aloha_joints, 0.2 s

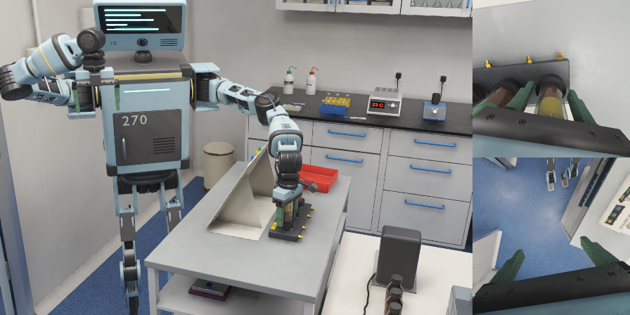R joints 122 38 -73 100 -66 115 -110, 389 -187 432, 0 0 -100, 0 100 0, 110. L joints 98 35 -113 49 -75 71 47, 594 387 63, -1 0 -100, 58 -82 -1, 66. Torso joints 506. Base. Camera 1934 -202 840, -89 27 -36, 29 96 1
[1.718, 0.606, -1.979, 0.857, -1.302, 1.240, 0.824, 0.60, 2.125, 0.667, -1.276, 1.754, -1.146, 2.008, -1.915, 1.00, 0.506, 0.000, 0.000, 0.000]

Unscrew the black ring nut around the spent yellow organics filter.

[1.705, 0.612, -1.945, 0.861, -1.335, 1.251, 0.335, 0.60, 2.126, 0.667, -1.276, 1.754, -1.146, 2.008, -1.915, 1.00, 0.506, 0.000, 0.000, 0.000]
